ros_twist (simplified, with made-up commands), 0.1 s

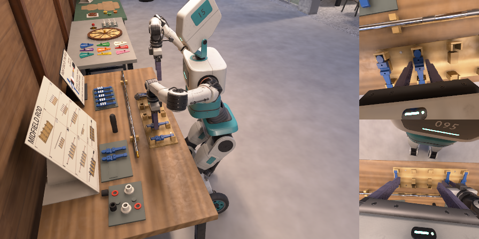R 303 -36 265, 0 0 -100, 0 100 0, 128. L 353 174 45, 0 0 -100, 13 -99 0, 44. Base. Camera 382 1447 994, -11 -80 -59, -99 15 -2

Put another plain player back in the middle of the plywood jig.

right_twist: {linear: {x: 0.000, y: 0.000, z: 0.000}, angular: {x: 0.00, y: 0.00, z: 0.00}}
right_gripper: {position: 0.128}
left_twist: {linear: {x: 0.007, y: 0.009, z: 0.159}, angular: {x: 0.00, y: 0.00, z: 0.00}}
left_gripper: {position: 0.044}
cmd_vel: {linear: {x: 0.000, y: 0.000}, angular: {z: 0.00}}
